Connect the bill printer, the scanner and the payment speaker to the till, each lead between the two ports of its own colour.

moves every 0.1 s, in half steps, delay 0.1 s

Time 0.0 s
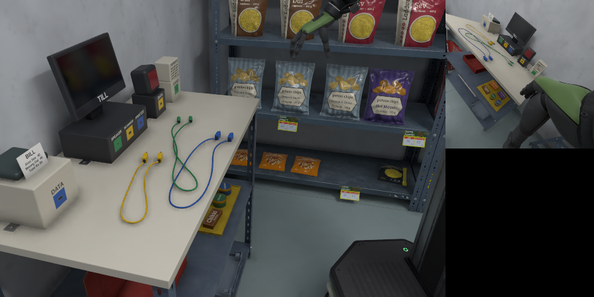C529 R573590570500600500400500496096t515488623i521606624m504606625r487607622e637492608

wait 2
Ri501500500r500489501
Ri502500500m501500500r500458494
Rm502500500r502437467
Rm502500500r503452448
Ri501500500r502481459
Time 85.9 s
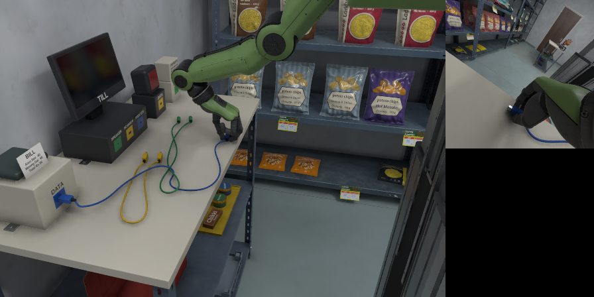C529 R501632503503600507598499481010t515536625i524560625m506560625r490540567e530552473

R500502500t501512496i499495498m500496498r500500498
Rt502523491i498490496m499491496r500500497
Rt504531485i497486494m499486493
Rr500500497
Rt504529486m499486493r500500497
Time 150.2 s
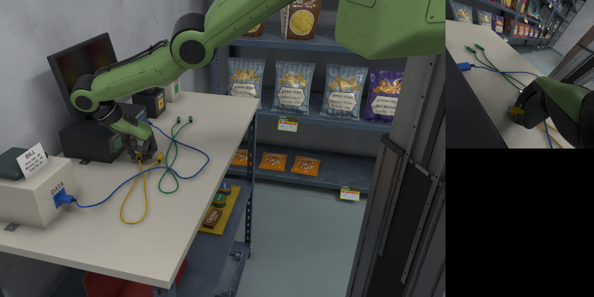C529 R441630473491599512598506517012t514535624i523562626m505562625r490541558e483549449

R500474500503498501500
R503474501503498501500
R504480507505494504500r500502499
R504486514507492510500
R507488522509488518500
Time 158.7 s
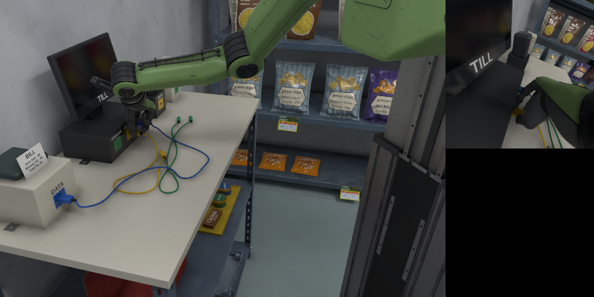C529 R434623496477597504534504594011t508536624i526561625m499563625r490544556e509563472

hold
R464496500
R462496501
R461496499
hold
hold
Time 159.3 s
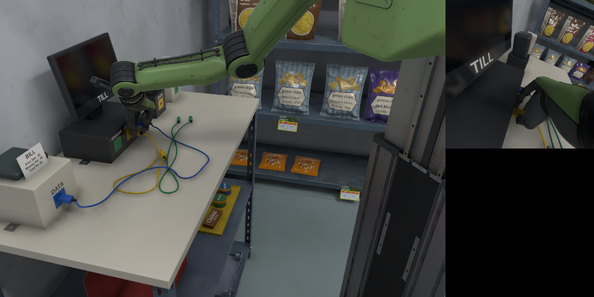C529 R434623496478597504534504594011t508536624i526561625m499563625r490544556e508563472

R478498500500494507500
R494500499503494508500
R503500501503496505500
R507500500
R506500498501498502500
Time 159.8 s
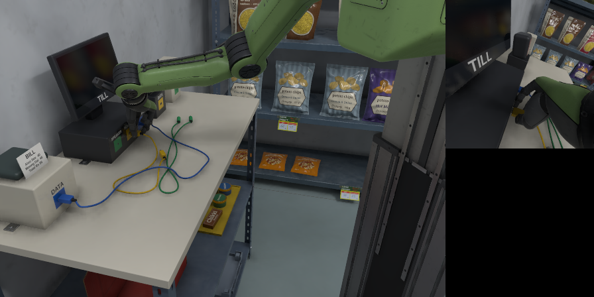C529 R435624496476597505532503595011t510536624i527561625m499563625r490544556e512564474

R504500499t510543475i492478490
hold
hold
Rt510538479i494478491m506481491
Rt508528486i496483493m506485493r500499502
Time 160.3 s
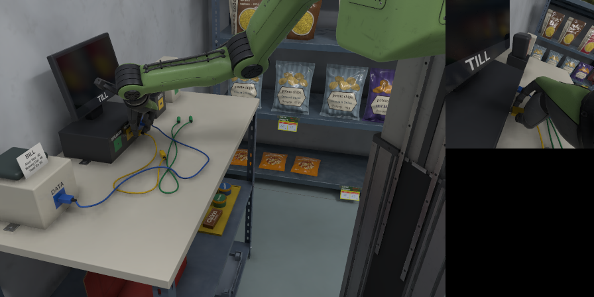C529 R436624496475597505531503595009t510538623i525562626m499562624r490544556e513564475

Rt505508497i498494498m506494498r500497506
R499498498t503492500i500502499m504501500r500499507
Rt503490501i499503500m502503501r500499506
Rt502491501i499503500m501503501r500499505
Rt501495501m502502500r500499503
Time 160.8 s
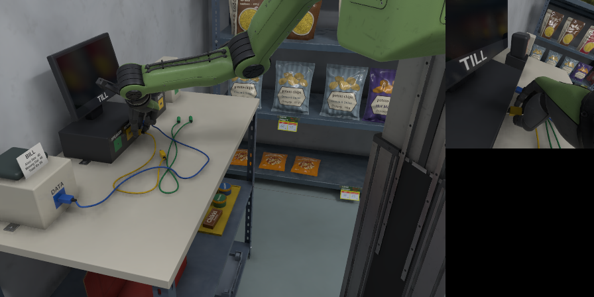C529 R437624496475597506532503595018t515532624i524565625m505565625r490541563e513564475

Rt500499500
hold
R496500498t500501500i500499500m502498500
R498500497i500498500m501497500
R498500497
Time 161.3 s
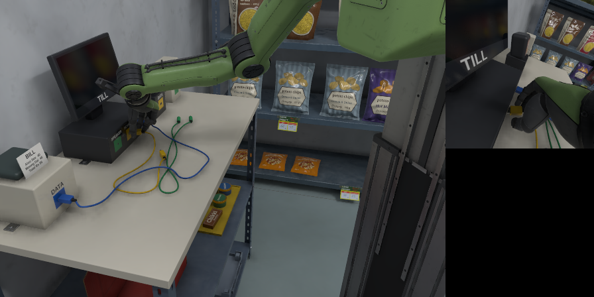C529 R437624496475597505532503595025t515528624i523567626m507568626r490540566e513564475

R498500497m500496499
Ri500498499
R496500498i500497499
Rm500497499
Rm500497499
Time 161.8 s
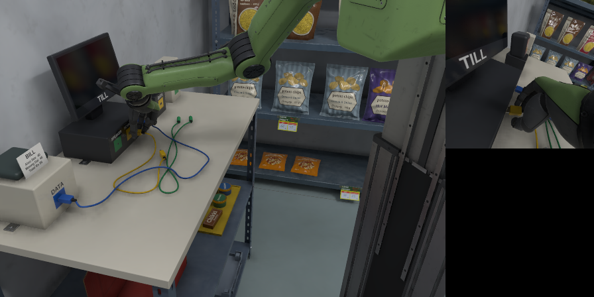C529 R437624496475597506532503595023t516528625i524566625m507566626r490540566e514564475

Rt499504500i500499500m500498500
Rt499505500i499500500m500499500
Rt500505500i499500500
Rt500505500m500499500
Rt500505500
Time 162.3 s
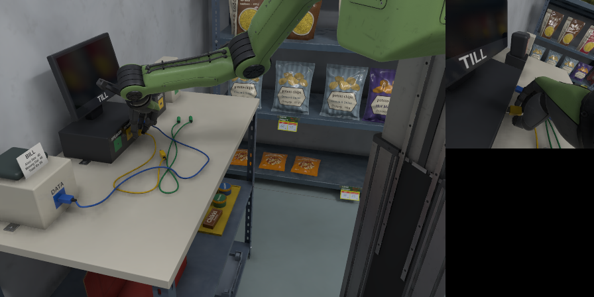C529 R437624496475597505532503595019t515532625i523566625m506566626r490540566e514564475

Rt500505500i501500500
Rt500505500
Rt501507497i500496499m500495498
Rt503524489i498486496m499485494r500500497
Rt505538479i497478493m499478490
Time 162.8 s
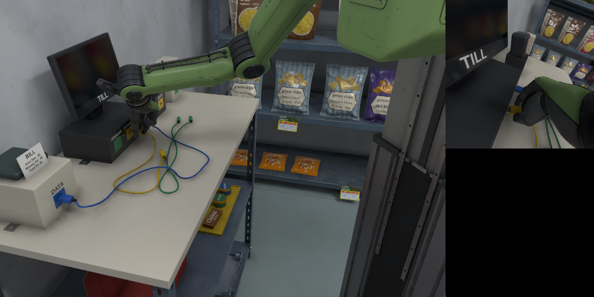C529 R437624496475597505532503595014t515538625i524567626m506567626r490540566e514564475

Rt507541475i497477491m499476489r500500497
Rt507541475r500500497
hold
R498500501m505480490r500500497
Rt508542474r500501497
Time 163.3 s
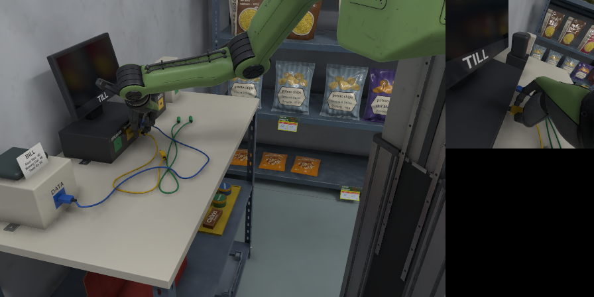C529 R437624495475597505531503595009t513539624i525563625m500562624r490541561e514564475

R497500502
Rm497477489r500501497
hold
hold
Rt511539476i493478492m494477489r500501499
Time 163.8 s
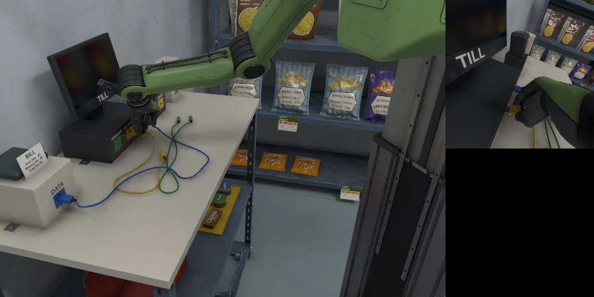C529 R438625496476597506532503595007t510542623i527563625m511564625r490542557e514564475

hold
hold
hold
Rt513538477i496476490
hold
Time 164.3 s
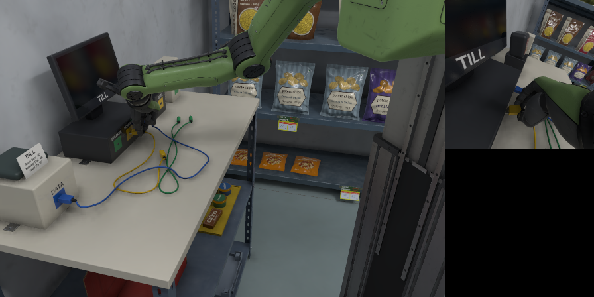C529 R438624496476597506532503595006t508543622i524564626m510564626r490543556e514564475

hold
hold
hold
Rt519532481m493475488
Rt517517491i496489495m495483492
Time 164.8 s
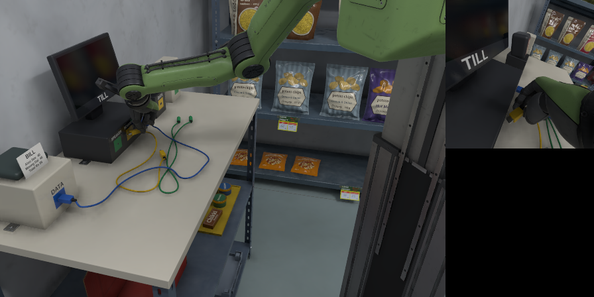C529 R436624495475597505532503595000t501560613i525552622m510558624r490543556e513564475

Rt513504500i499501501m496489495r500501499
Rt513503501i500504503
R500500500i500502502
Rt515504500m497488494
Ri500499499
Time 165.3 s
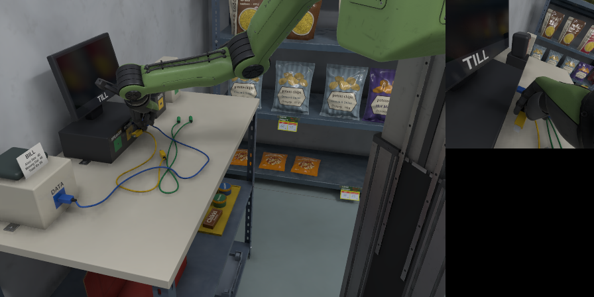C529 R436624496475597505531503595000t502566611i521546620m508556624r490544555e513564475

hold
Rm497487494
R508498497500502500500t515505499i500499500
R524498493502508499500
R538498492502516499500
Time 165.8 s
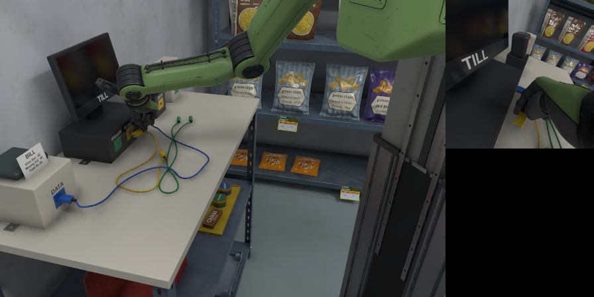C529 R437624496475597506532503595000t501566612i521545620m507556624r490544555e514564475

R533502492503526501500t516505500
R526504492502532503500t516504500i500501500
R522506493502536503500t516500503i500503501m499490495
R520506494502536503500t516498504i501503502m499491496
R517506496502536503500
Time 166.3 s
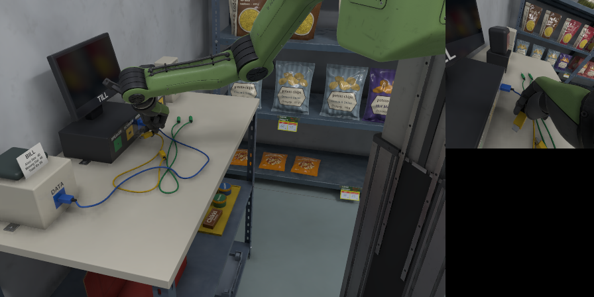C529 R445625494476596513554502584000t501566612i521546620m507556625r490544555e515566473

R513506498504536502500t515500503m498490495
R510508501504536502500t515498504m498492495
R506510501503536501500
R504510499504536499500
R508508497504534499500
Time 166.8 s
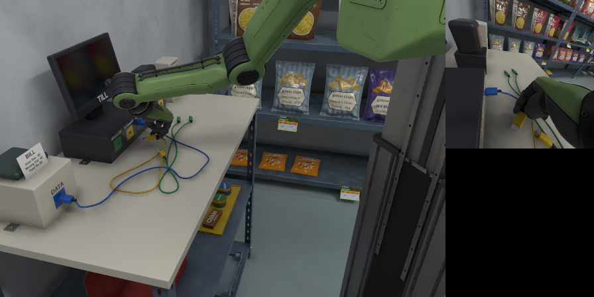C529 R448627494480595524578501562000t501566612i522548622m507556625r490544555e509566468

R508506494504532499500
R507504493504528499500
R506502494504522499500
R507504496504516499500
R505512497500508500500
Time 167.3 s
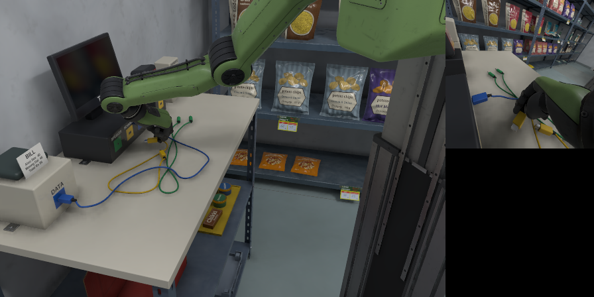C529 R450628493488594533592499539000t501566612i522548622m507556625r490544555e502564463

R503518498
R502516499
R502510499
hold
hold
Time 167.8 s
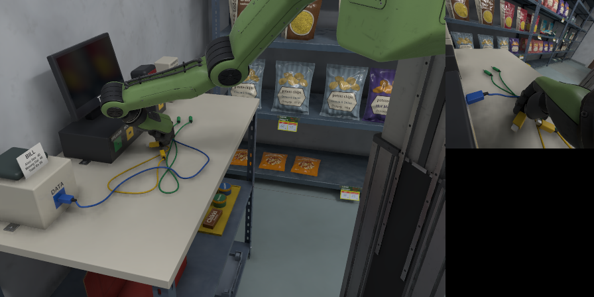C529 R451632493489594533594499535000t501566612i522548622m507556625r490544555e500564461

Rt515500503i499505502m498500499r500499501
Ri499511502m497510500
Ri499511501m497510500
Ri499511501m497510501
Ri500511502
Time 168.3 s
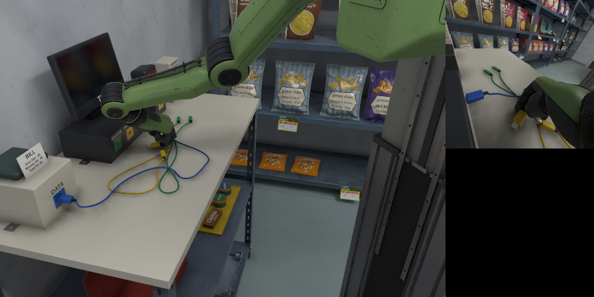C529 R451632493489594533594499535000t501569610i521559624m506560624r490543556e500564461

R500500500
hold
hold
hold
Rt516460515i502498500m500506502r500497510
Rt517443513i502501500m500510502
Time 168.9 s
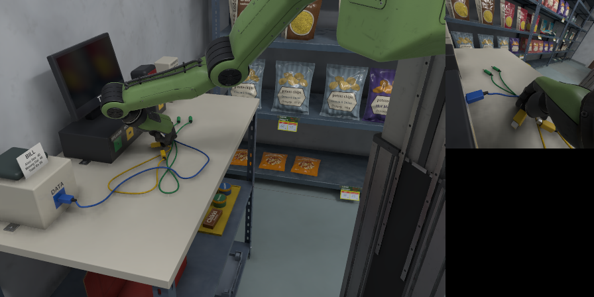C529 R451632493489594533594499535000t501569610i521568626m506561624r490542556e500564461

Rt520442513m500513503
Rt524444513m500520503
Rt526446514m500527504
Rt525444514m500532504
Rt527441514m500535504
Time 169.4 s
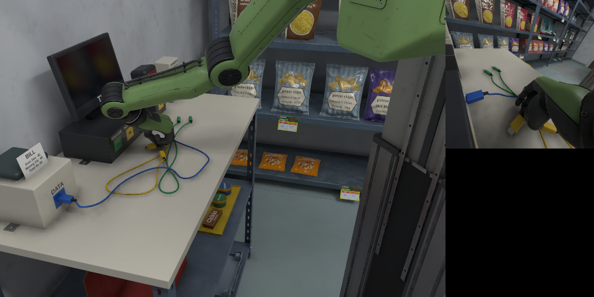C529 R451632493489594533594499535000t502557609i523569626m506551621r490540566e500564461

Rt527438514m499539504
Rt528435513m499541503
hold
Rt529433513m499541503
hold
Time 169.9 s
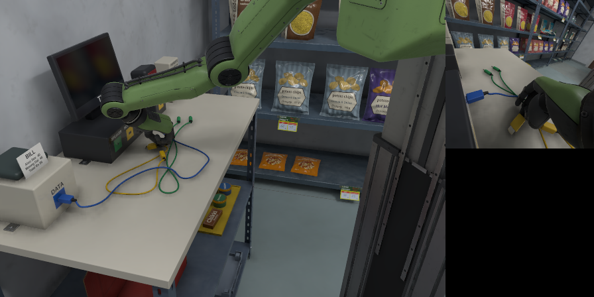C529 R451632493489594533594499535000t501558610i523569626m506552622r490540566e500564461

Rm498540503
Rt529432512m498540502
hold
Rt529431512m498539502
hold
Rt529430512
Rm499538502
hold
Rm499538501
hold
Rm499537501
hold
